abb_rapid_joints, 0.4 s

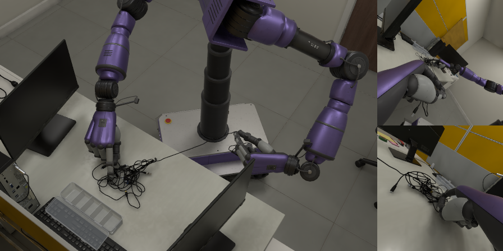R joints 58 -17 -97 49 73 -21 -9, 613 450 729, 0 26 -97, 29 93 25, 0, tips 57 137 165, 50 193 213, 9 70 112, -17 66 103, -38 65 96. L joints -67 9 38 96 -34 83 136, 29 504 873, 34 -94 -9, -94 -34 0, 0, tips 26 -74 218, 31 -95 221, 11 -79 110, -18 -75 98, -39 -74 89. Torso joints 565. Camera 471 1529 2286, -12 -62 -78, -98 17 2
T_ROB_R: MoveAbsJ [57.6,-16.8,-96.7,48.6,73.4,-21.3,-8.6], vmax, fine, tool0;
T_ROB_R: g_MoveTo 0.0;
T_ROB_R: Set_thumb [57.0,136.6,165.2];
T_ROB_R: Set_index [50.3,192.9,212.7];
T_ROB_R: Set_middle [9.3,70.4,111.7];
T_ROB_R: Set_ring [-17.2,66.1,102.7];
T_ROB_R: Set_little [-38.3,65.4,95.6];
T_ROB_L: MoveAbsJ [-66.6,9.3,37.7,95.6,-34.3,82.9,136.1], vmax, fine, tool0;
T_ROB_L: g_MoveTo 0.0;
T_ROB_L: Set_thumb [26.3,-73.8,218.4];
T_ROB_L: Set_index [31.1,-95.0,220.5];
T_ROB_L: Set_middle [11.4,-78.5,110.1];
T_ROB_L: Set_ring [-18.0,-75.0,97.9];
T_ROB_L: Set_little [-39.0,-73.6,88.8];
Set_torso [565.2];

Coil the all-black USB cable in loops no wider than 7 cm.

T_ROB_R: MoveAbsJ [57.6,-16.9,-96.7,48.5,72.9,-21.4,-7.9], vmax, fine, tool0;
T_ROB_R: Set_thumb [56.7,136.7,164.8];
T_ROB_R: Set_index [49.3,192.8,211.7];
T_ROB_R: Set_middle [9.3,70.4,111.6];
T_ROB_R: Set_ring [-17.1,66.0,103.1];
T_ROB_R: Set_little [-38.0,65.4,95.6];
T_ROB_L: MoveAbsJ [-66.6,9.4,37.7,95.6,-34.3,83.0,136.1], vmax, fine, tool0;
T_ROB_L: g_MoveTo 0.1;
T_ROB_L: Set_thumb [28.7,-103.8,206.7];
T_ROB_L: Set_index [34.0,-66.7,208.8];
T_ROB_L: Set_middle [11.4,-78.1,110.4];
T_ROB_L: Set_ring [-18.5,-75.5,97.7];
T_ROB_L: Set_little [-37.5,-72.8,89.3];
